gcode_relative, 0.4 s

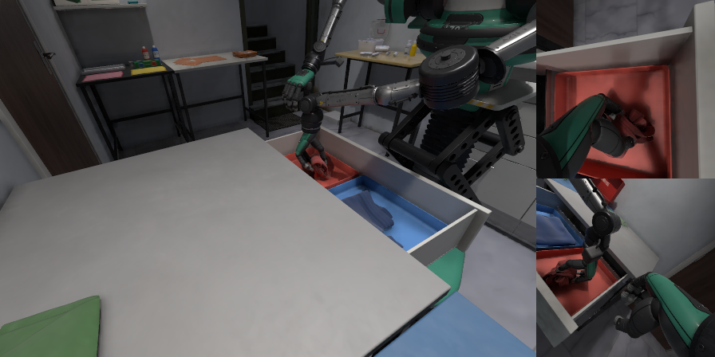R 385 -316 186, 20 10 -97, 87 45 23, 35, tips 15 22 124, 21 72 125, 4 72 125, -13 73 121, -28 75 109. L 396 -130 39, -40 44 -80, -54 59 60, 17, tips 15 -27 125, 21 -59 126, 4 -58 126, -13 -53 122, -28 -54 109. Base. Camera 811 483 487, -28 -77 -57, -93 37 -5

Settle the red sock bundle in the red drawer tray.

T2 G91 G1 X6.4 Y-6.6 Z-4.8 A-0.6 B-0.7 C0.1 S2.1
